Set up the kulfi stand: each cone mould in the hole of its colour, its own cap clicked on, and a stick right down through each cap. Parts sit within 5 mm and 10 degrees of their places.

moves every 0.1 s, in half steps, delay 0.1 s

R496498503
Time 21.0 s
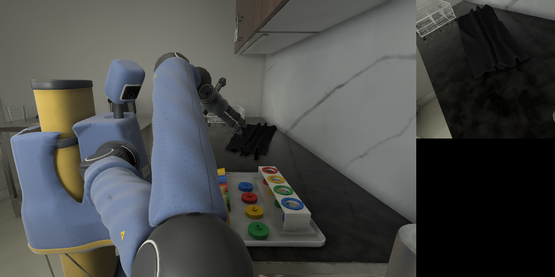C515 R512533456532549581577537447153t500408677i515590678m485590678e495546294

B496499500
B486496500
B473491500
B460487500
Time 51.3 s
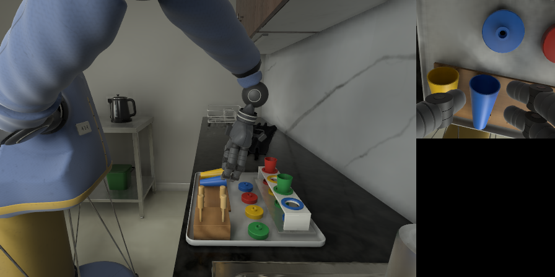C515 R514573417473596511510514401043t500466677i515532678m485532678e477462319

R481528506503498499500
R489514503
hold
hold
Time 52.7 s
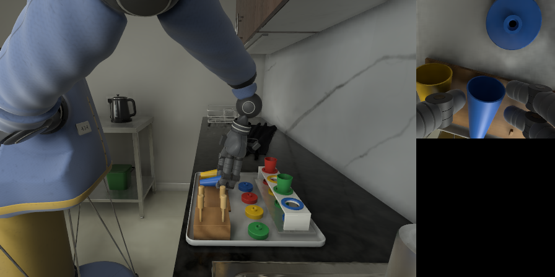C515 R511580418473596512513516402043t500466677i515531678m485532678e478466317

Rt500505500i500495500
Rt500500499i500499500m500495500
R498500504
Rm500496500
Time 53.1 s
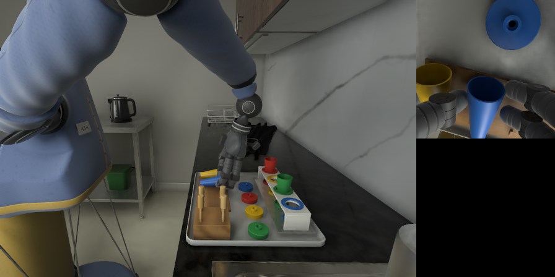C515 R511579418474596512513516402037t500469677i515530678m485527678e478466317

Rm500496500
Rt500499500m500496500
Rm500495500
Rt500502500i500498500m500499500
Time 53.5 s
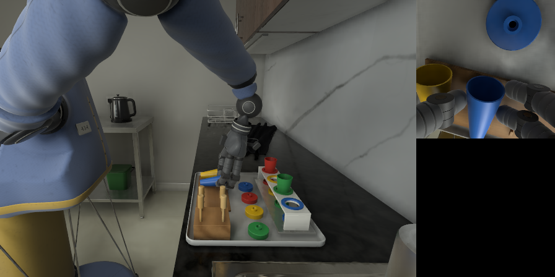C515 R511580418473596512513516402036t500468676i515530678m485522678e478466317

Rt500506499i500496499m500498499
Rt500510498i500493498m500496498
Rm500495498
Ri500494499
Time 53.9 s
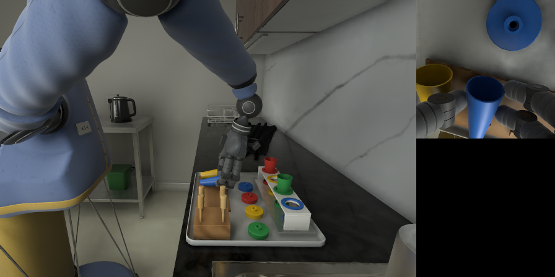C515 R511580418473596512513516402033t500470676i515528678m485521678e478466317

Rt500505498i500495499m500497499
hold
Ri500496499
R500490500499500497500t500506499
R506470492499500488500e481478490
R514452482500500479500
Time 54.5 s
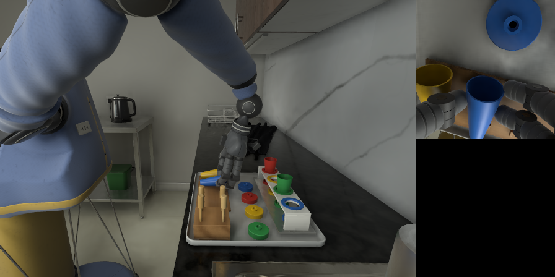C515 R511579418474596512513516402033t500469676i515528678m485521678e478466317

R522448471500500470500
R530454461501500464500
R531462458500500462500
R530468457500500462500
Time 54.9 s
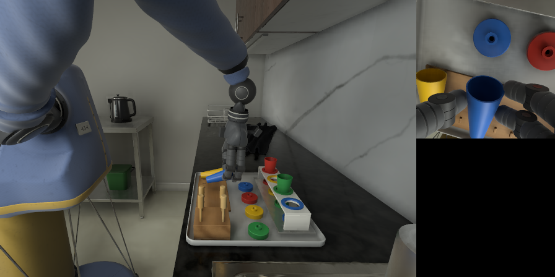C515 R517570412493599513516514402033t500470676i515528678m485521678e469461309

R528472460500500462500t500507498i500495499m500496499
R525474461500500462500t500508498m500495499e449508443
R525474461500500462500i500494499
R525474461500500462500
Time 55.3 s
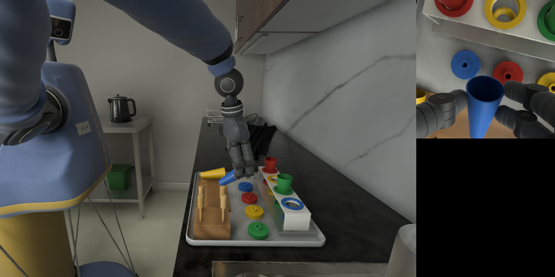C515 R523565404517598513519510402033t500470676i515528678m485521678e458461297

R528476460500500462500
R528478460500502462500m500494498
R526478459500502462500
R525478461500500462500e452542445
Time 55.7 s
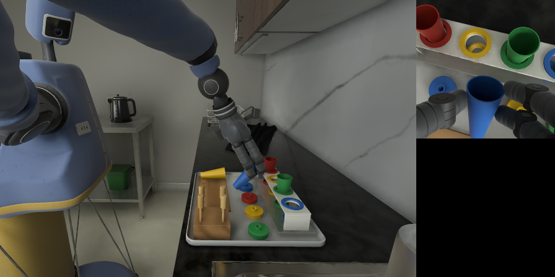C515 R531559394547588513521504402032t500470676i515528678m485521678e448466286

R526480459500500462500
R529480459500500462500
R530482457500500462500
R532482456500500462500
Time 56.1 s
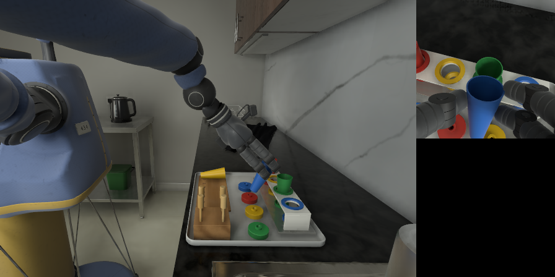C515 R537555386566574513521499402032t500470676i515528678m485521678e439475275

R533482454500500462500
R533488454502500462500
R529498459502500467500
R522504467501500473500
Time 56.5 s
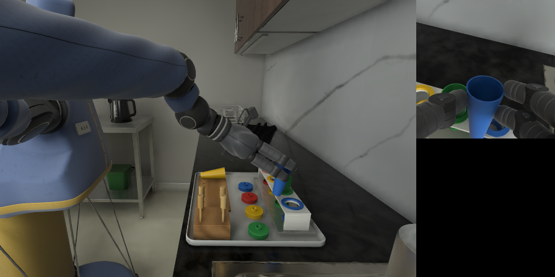C515 R545551375585551513519493402032t500470676i515528678m485521678e427492264

R510502485
hold
Rt500506498i500496499m500497499
hold
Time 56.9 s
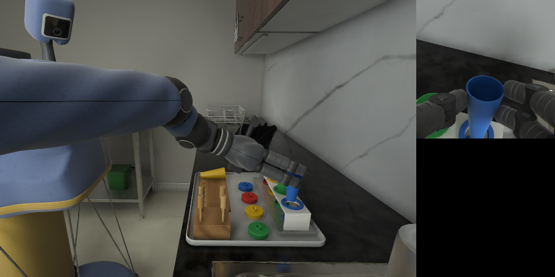C515 R549552370590541513518491402032t500470676i515528678m485521678e421501260

hold
R500510500502500496500
R501522498503500495500
R501536498503500495500
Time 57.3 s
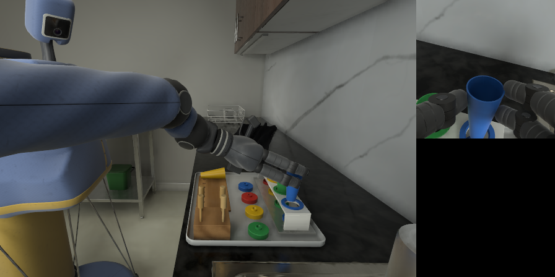C515 R549553370591540513518491402033t500470676i515528678m485521678e420503259

R499542502
R498542504
R496532503
R497524501
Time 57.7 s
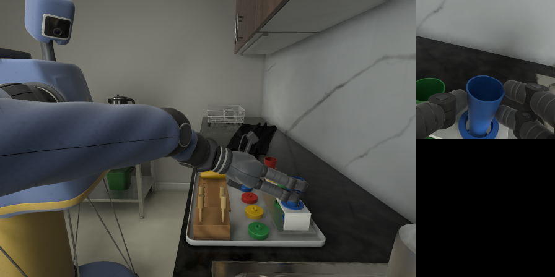C515 R550561370592538514518492402033t500470676i515528678m485521678e419508258

R497518501
hold
hold
hold
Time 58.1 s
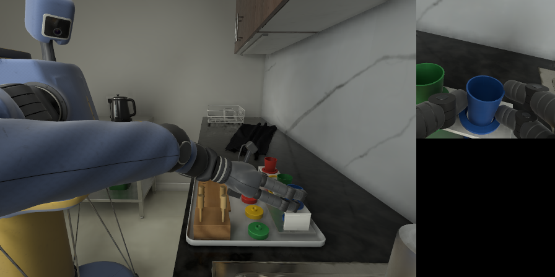C515 R549566370592538514518492402033t500470676i515528678m485521678e419510258

R498498504
hold
Rt500503499i500498499m500498499
R497498501t500501500i500499500m500499500
Rt500498500i500501500m500502500
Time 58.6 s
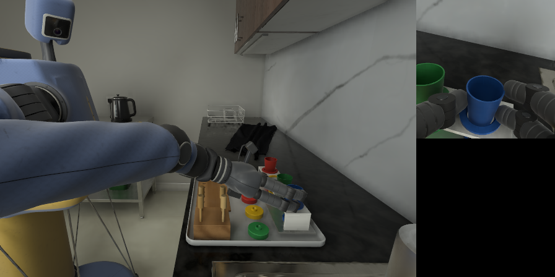C515 R549566370592538514518492402033t500470676i515528678m485521678e419510258

Rt500497500i500503500m500503500
Rt500496500i500504500m500504500
Rt500496500i500505500m500509500
Rt500499500i500502500m500509500
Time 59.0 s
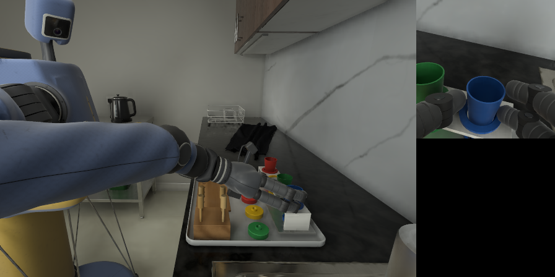C515 R549566370592538514518492402040t500466676i515532678m485525678e419510258

Ri500501500
hold
hold
Rm500501500
hold
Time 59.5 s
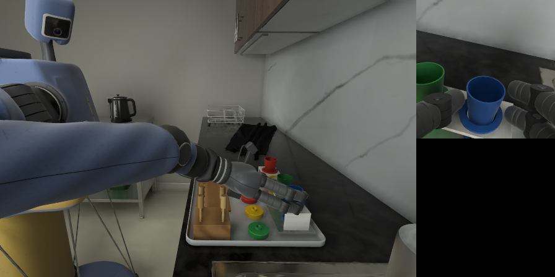C515 R549567370592538514518492402046t500465676i515534678m485533678e419510258

hold
R478480504500502504500t500502500i500498500m500498500
R455466508501502512500t500507499i500495499m500495499
R450466521499502520500t500503500i500498500m500498500
R456476536498504529500t500499500m500501500
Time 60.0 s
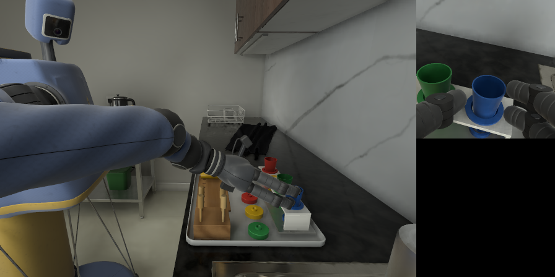C515 R544563371590542514518494402040t500469676i515531678m485531678e418508258

R463482548497506535500i500502501m500502501
R466488555497506539500i500501500
R468490560496506541500
R470494561496506541500
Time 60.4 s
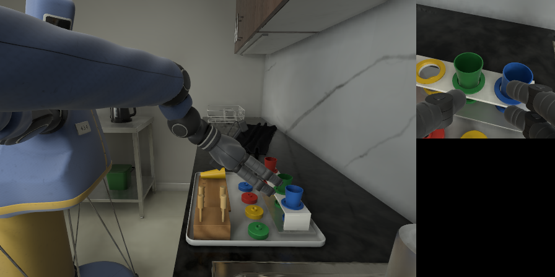C515 R537561379579560512517497402043t500467676i515532678m485532678e433491267

R473496560496508541500
R474496561496508541500
R477498560498506542500
R479500561498504542500
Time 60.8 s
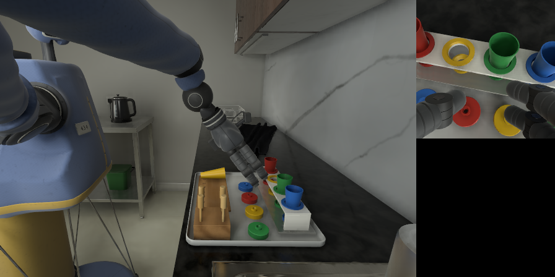C515 R531562391560580508513500401043t500467676i515532678m485532678e450473284

R482502560498504542500
R481502562498506542500e553460576
R481502562499506540500e546456579
R481502562499504540500e546466576
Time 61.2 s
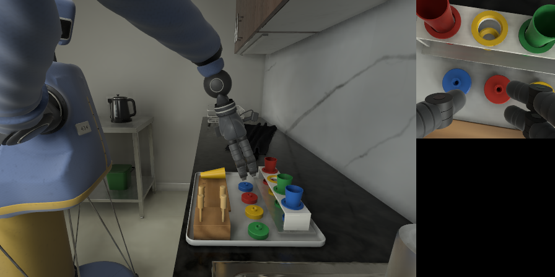C515 R526563405530595505509502400043t500467676i515532678m485532678e462463300

R482506560499504540500e546472576
R483508561499504540500e544468584
R483506566500504538500e544476587
R481506569500504538500
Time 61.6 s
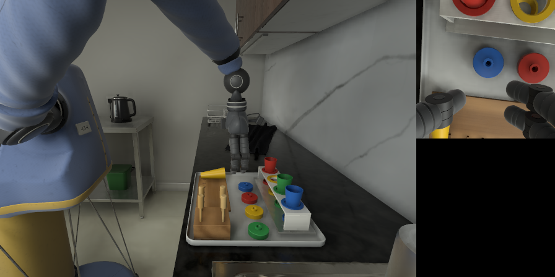C515 R522565418502600504505503400043t500467676i515532678m485532678e472455318

R480508567499504536500
R481508562498504533500e547510574
R485506549499504524500e529500561
R491500525501502512500e512498529
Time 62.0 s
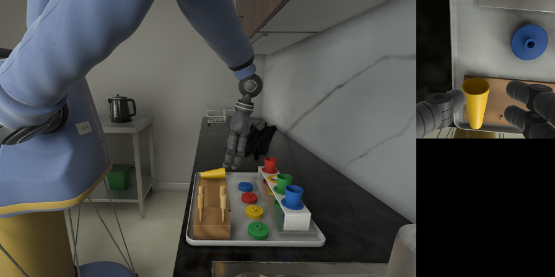C515 R518567431477597503501503400043t500467676i515532678m485532678e482454335

R494498506
hold
hold
hold
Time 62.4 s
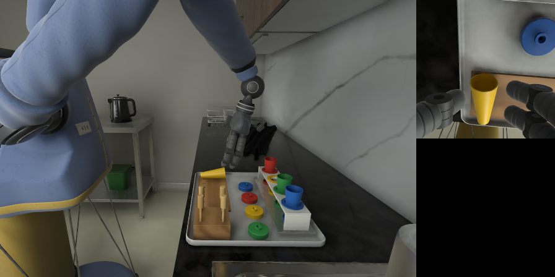C515 R517567433474596504500504400043t500467676i515532678m485532678e483453339

hold
R499498502
hold
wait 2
R488518505500496500500
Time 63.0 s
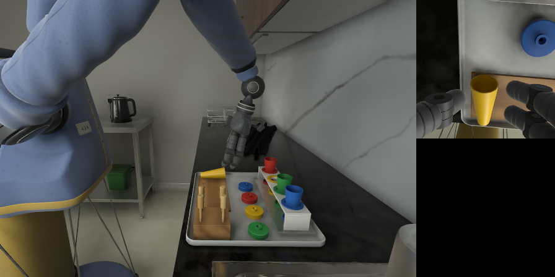C515 R517568433474596504500504400043t500467676i515532678m485532678e483454339

R478538507500494500500
R474546507498494499500
R475540505
R478532504
